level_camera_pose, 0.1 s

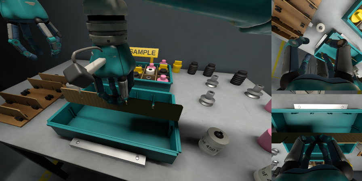R -43 160 181, 0 100 -1, -53 1 85, 1, tips 0 -7 122, 7 0 123, 0 7 122, -7 0 122. L -268 86 308, -1 100 1, 40 0 91, 56, tips 0 35 123, 34 0 123, 0 -34 123, -34 0 123. Base. Head 14 37. Camera 282, 0 60 80, 100 0 0
R489540295500600499447501585001t500500500i500500500m500500500r500500500 L433522327499600501540500591056t500500500i500500500m500500500r500500500 B500500500 E500500

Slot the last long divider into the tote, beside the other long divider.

R489542296498600502445497584000t500518487i471500476m500472477r528500477
